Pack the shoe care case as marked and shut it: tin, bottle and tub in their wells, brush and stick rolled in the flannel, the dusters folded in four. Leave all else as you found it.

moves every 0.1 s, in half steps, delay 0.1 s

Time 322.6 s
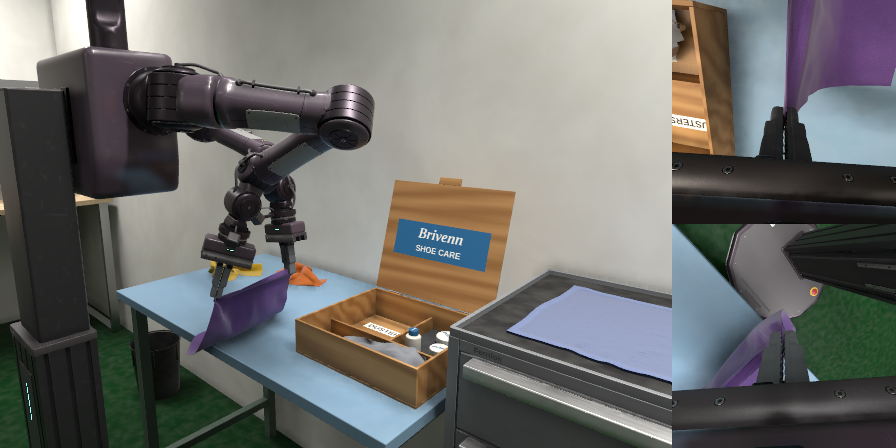C512 R433594502469595493408468475002e504496463 L472594543513598487428518568002e406499592

hold
R499500498 L500500500499500498500
L498498501
hold
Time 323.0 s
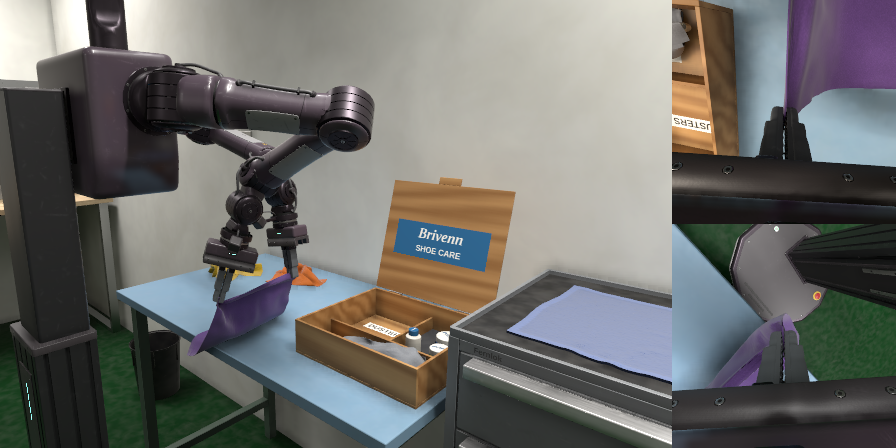C512 R434595502470595492408469475002e504496463 L473595542514598487429519567002e406500591

R496500500
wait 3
L496498502
R493502503497498497500 L491502506498500496500
R488506507493496494500 L487506510495500493500
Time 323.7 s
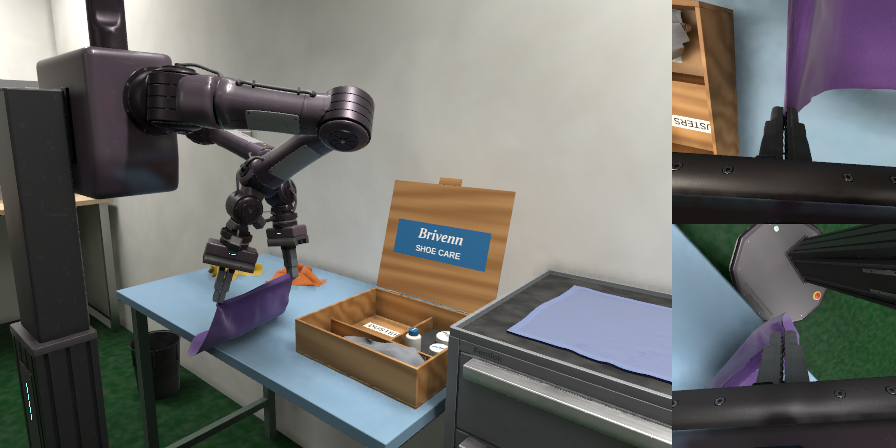C512 R434595502470595492408469475002e504496463 L472595542514598487429520567002e406500591

R482510514493496492500 L478510515493498492500
R479514517491494489500 L476512521491498489500
R477516518488492487500 L474516521490498487500
R476518516488492487500 L471518520488498487500
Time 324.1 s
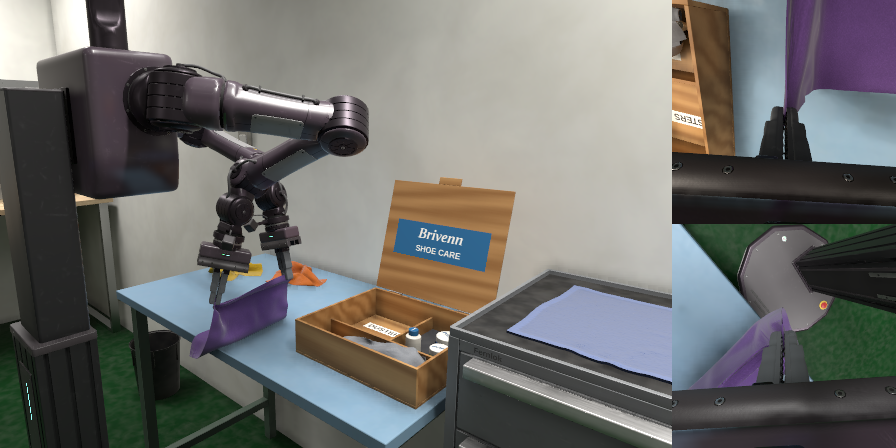C512 R431598505478596485407474473002e503500478 L468598546521596481430528565002e399502598

R476520516488492487500 L471518520488498487500
R476520516490492487500 L473518519488496486500
R476520516491494489500 L473520519488496487500
R476522516491494489500 L471522520491498489500
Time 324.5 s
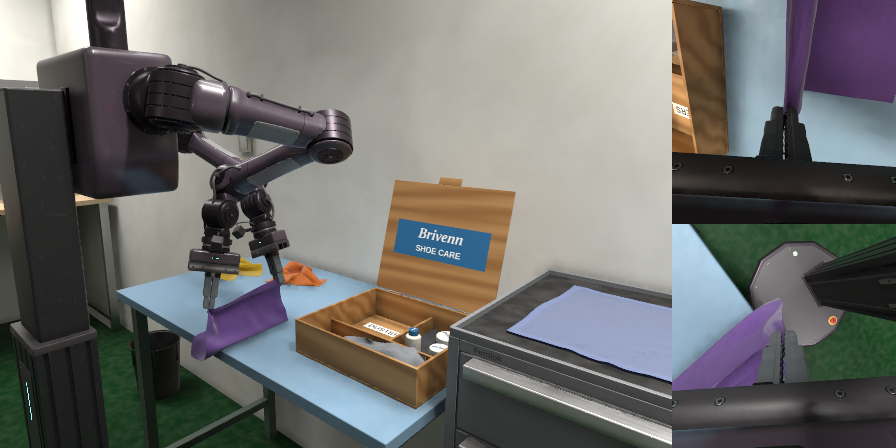C512 R426603509488596476407481469002e496505498 L462603550531591473431541560002e387507607

R477524513492494490500 L473524518491498489500
R477524513492494490500 L475524519491496489500
R477526513492494490500e450514557 L475526519491496489500
R479526513492494490500e443502562 L477526518491498489500
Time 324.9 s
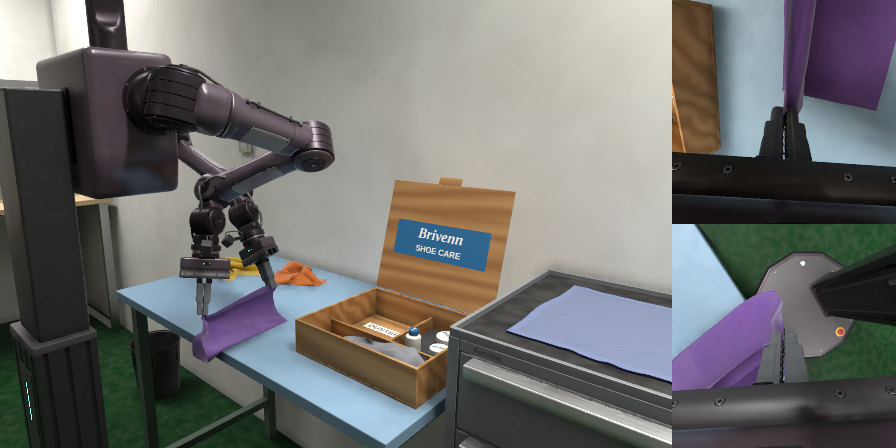C512 R421609512497595469407486466002e486511511 L457608555539586468434550556002e375511612

R480526515492494490500e443502556 L477526518491498489500
R482526514492494490500e445510544 L479526517492498490500
R482526509493494492500 L482524514494498491500
R488524507495496493500 L485522510494498491500
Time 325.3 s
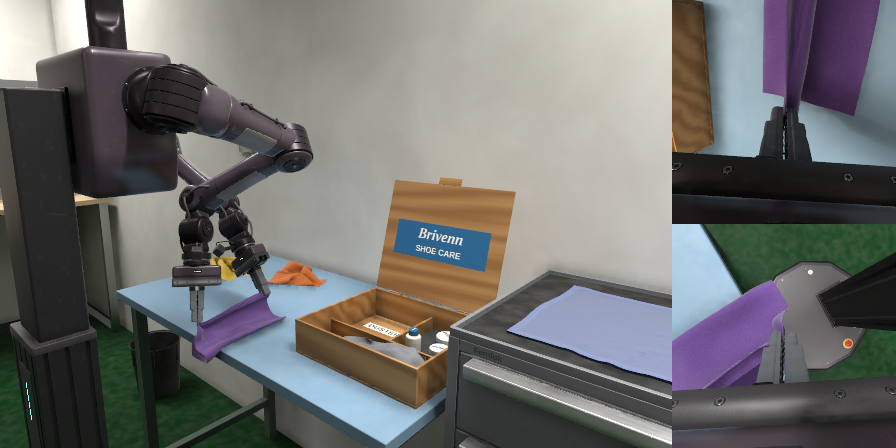C512 R417615516506593463408491463002e474512523 L452614559545581463437559551002e366515613

R491518504496496495500 L490518506495498493500
R494510502497498497500 L493512505498498494500
R496504500 L496504502
L499500498500500500500
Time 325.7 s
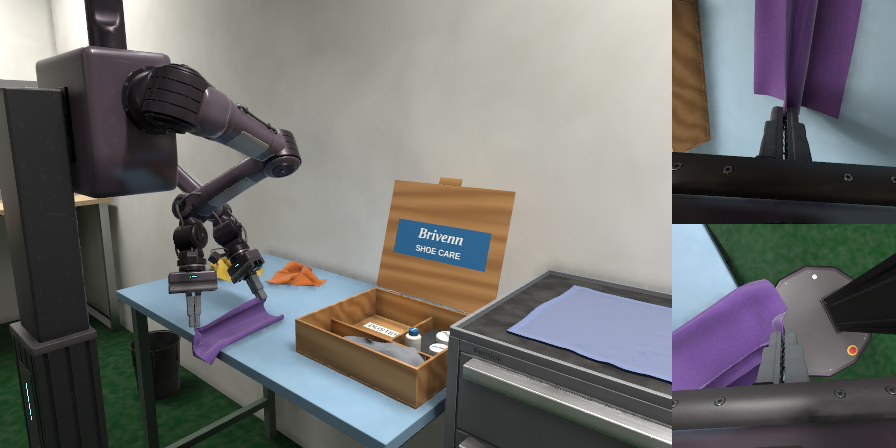C512 R415618517510591460408493461002e466516527 L449618561550578461440563549002e361518613

R500500496500498500500
hold
hold
hold
R499500498e502510495
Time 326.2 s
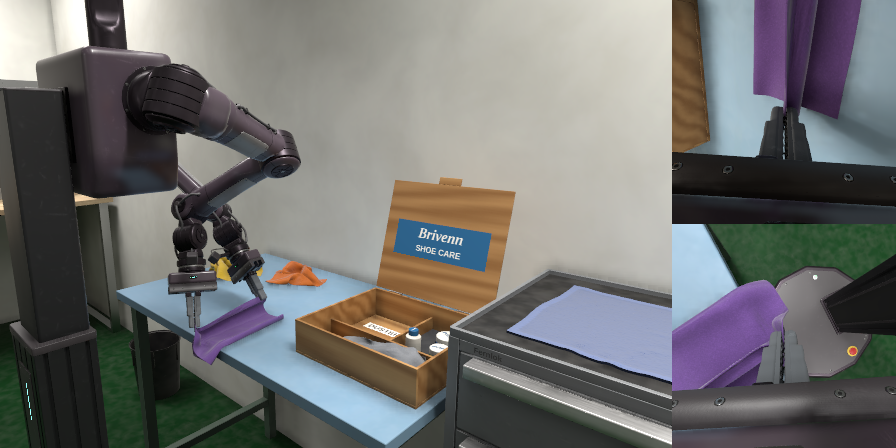C512 R415618517510591460408493460002e466516527 L450618561549578461439563549002e361518613

Re507524484
Re507530480
R497502497499500498500e497518493 L497502499499500498500
R496506500498500496500e484510504 L493506503497498497500
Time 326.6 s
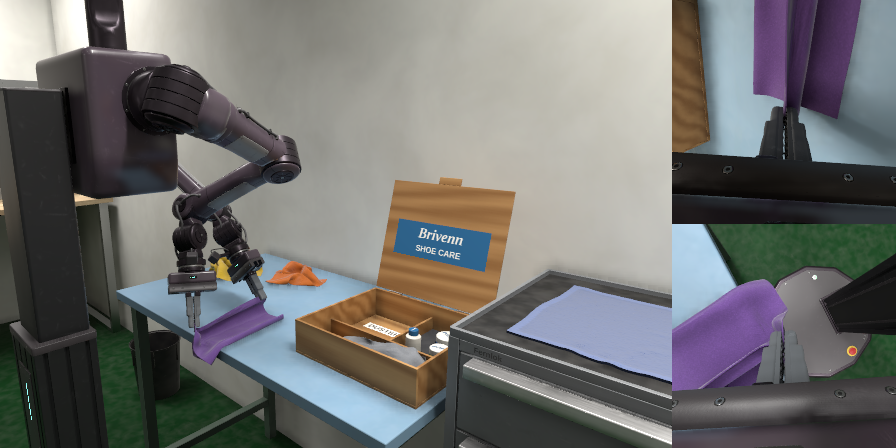C512 R415618517510591460408493460002e467519525 L450618561549578461439563549002e361518613

R490512502497500493500 L487510505495498493500
R487518505496498491500 L485514506494498491500
R484520504494498490500 L483518507494498491500
R486518502494498490500e448508521 L483518507492498490500
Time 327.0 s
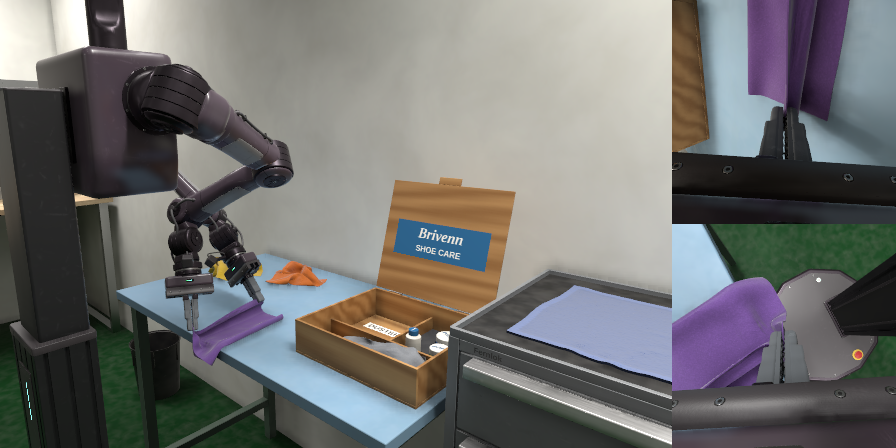C512 R413622518516589458408497460002e458523528 L447621562553574458442568545002e356520613

R490514502495498493500e460500518 L486514503494498491500
R494510500498498496500 L493508503498498494500
R497504499499500498500
hold
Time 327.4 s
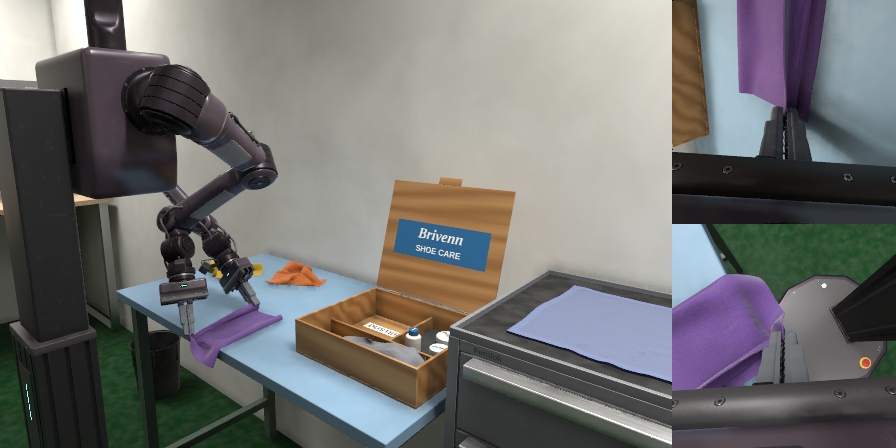C512 R410625519521587455409501459002e452523530 L444624564557569457445572542002e353522612

L501498497500500500500
hold
hold
hold
hold
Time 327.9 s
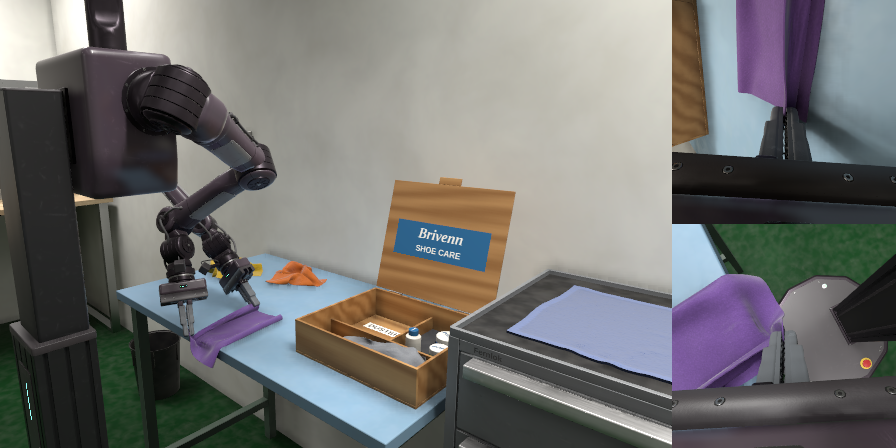C512 R410625519521587455409501459002e452523530 L444624564557569456445572542002e353522612

R500500496500500500516
hold
hold
hold
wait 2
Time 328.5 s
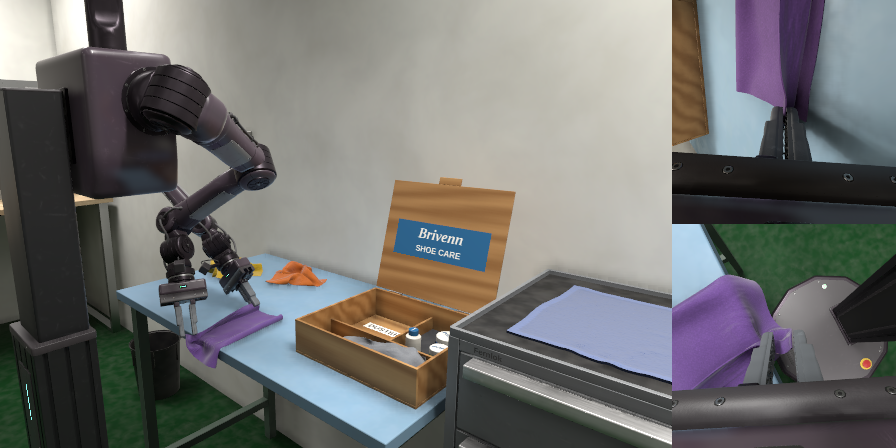C512 R410625519521587455409501459018e452523530 L444624564557569456445572542002e353522612

hold
hold
hold
hold
